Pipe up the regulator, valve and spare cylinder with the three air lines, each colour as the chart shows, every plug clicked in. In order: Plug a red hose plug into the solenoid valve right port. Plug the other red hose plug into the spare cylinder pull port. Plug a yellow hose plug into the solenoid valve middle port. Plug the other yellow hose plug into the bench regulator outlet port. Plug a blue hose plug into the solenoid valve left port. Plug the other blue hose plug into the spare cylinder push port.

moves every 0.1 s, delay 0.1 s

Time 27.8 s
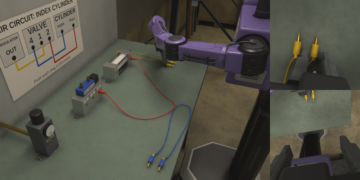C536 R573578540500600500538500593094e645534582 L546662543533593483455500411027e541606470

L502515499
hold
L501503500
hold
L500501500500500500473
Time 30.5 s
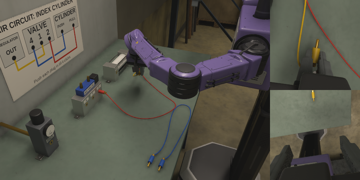C536 R573578540500600500538500593094e646534581 L501647485506593537599500485013e537595391

L452501438500447500500
L452504438500447500500
L452507438500447500500
L452510438499447500500
L454513441499448500500
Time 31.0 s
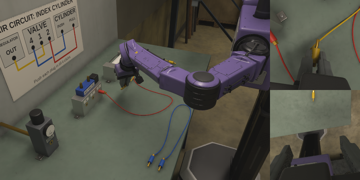C536 R573578540500600500538500593094e646534581 L484649464483593534588499547013e545594381

L456515449499452500500
L460516460500457500500e498504501
L466515477500466500500
L472514491500475501500
L481510500499485501500
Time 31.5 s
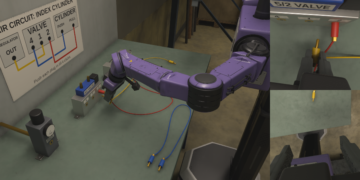C536 R573578540500600500538500593094e646534581 L468654447468593518547499588013e546595379

L489506502499492501500
L496502502
hold
hold
hold
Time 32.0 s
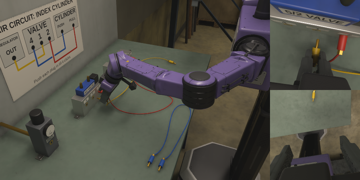C536 R573578540500600500538500593094e646534581 L464656448466593514538500592013e544595382

L495498500
L490497499500501500500
L487497500
L487498501
L489499503
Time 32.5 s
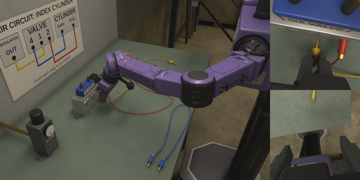C536 R573578540500600500538500593094e646534581 L462656448466593515539500592013e543595383

L490499503
L490499504
L490499505
L489499505
L487500506
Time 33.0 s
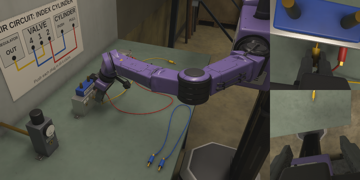C536 R574578539500600500538500593094e646534581 L458655449466593514539500592013e540595387

L488500506
L487500506
L487500506
L488500506
L491500504
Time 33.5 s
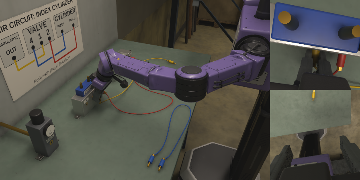C536 R574577539499600500538500593094e646534581 L456655449467594514539500592014e538595390

hold
L491500505
L491500504
L492500504
L496500502
L501500500
L503500500
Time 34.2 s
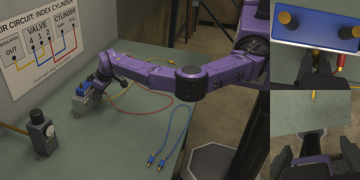C536 R574578539499600500538500593094e646534581 L456655449467593514539500592013e538595390

L504499499
hold
L503499500
L503499499e501503498
Le500503498
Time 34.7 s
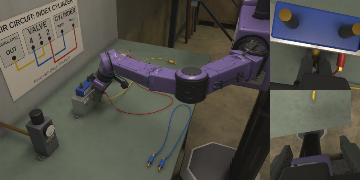C536 R573578540500600500538500592094e646534581 L456656449465593515539500592013e539594388

hold
L504499500
hold
hold
L502499500
L501499500500500499514
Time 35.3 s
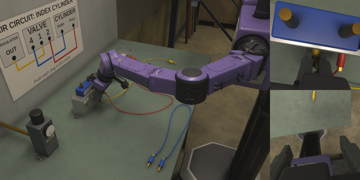C536 R573578540500600500538500593094e645534581 L456656449465593515539500592013e540595387

hold
hold
hold
hold
hold
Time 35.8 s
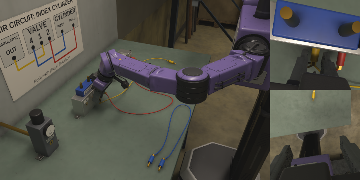C536 R573578540500600500538500593094e646534581 L457655449466593515539500592027e539595388

hold
L508487499500502500500
L516476501500505500500
L528472516500518500500
L539478534500532500500
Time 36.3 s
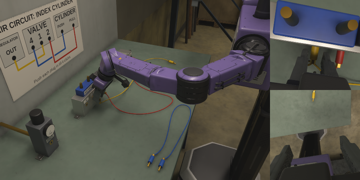C536 R573578540500600500538500593094e645534581 L459652449466593516541500591027e541593385

L547486550500545500500e501501498
L550491559500551500500e497503504
L551494562500554500500e492506510
L552496563500555500500
L552498564501556500500
